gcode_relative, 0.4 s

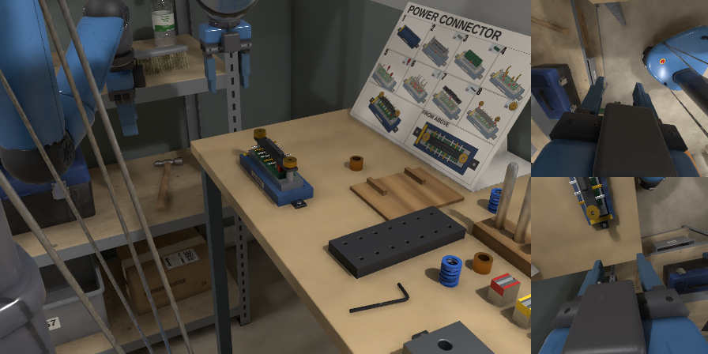R 506 280 161, 0 0 -100, -90 43 0, 60. L 324 383 105, 9 6 -99, -56 -82 -10, 54. Base. Camera -201 -511 545, 62 60 -50, 69 -72 -2

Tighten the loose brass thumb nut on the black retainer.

M2
